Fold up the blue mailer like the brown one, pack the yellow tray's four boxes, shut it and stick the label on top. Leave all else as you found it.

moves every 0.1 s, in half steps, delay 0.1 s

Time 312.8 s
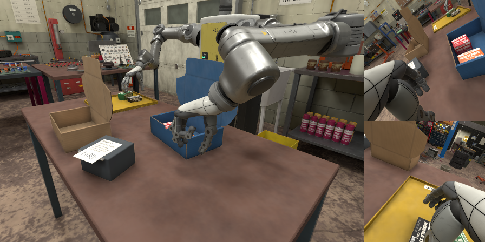C522 R428578560512595472421493440096t510495633i524607635m506608635r488608632e462495668 L505563364493600505584509446040t514477634i526422635m506421635r489457571e599498392

R502558500
R501546502
R501526502
hold
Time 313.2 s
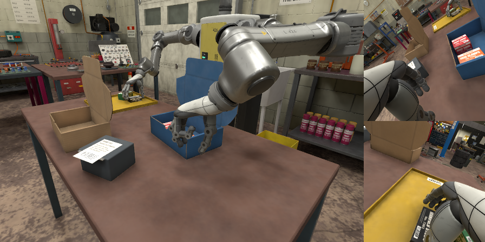C522 R428589560512595472421493440096t510495633i524607635m506608635r488608632e462506667 L505563364493600505584509446040t514477634i526422635m506421635r489457571e599498392

hold
hold
R501466502
R501434502
R501418502
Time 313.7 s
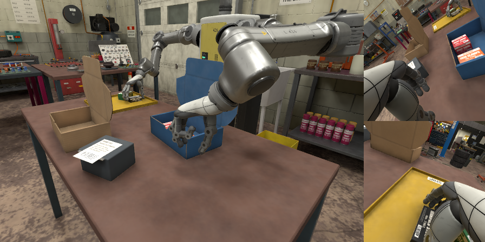C522 R428587560512595472420493440096t510495633i524607635m506608635r488608632e462505668 L505563364493600505584509446040t514477634i526422635m506421635r489457571e599498392

R502424500
R502452500
hold
hold
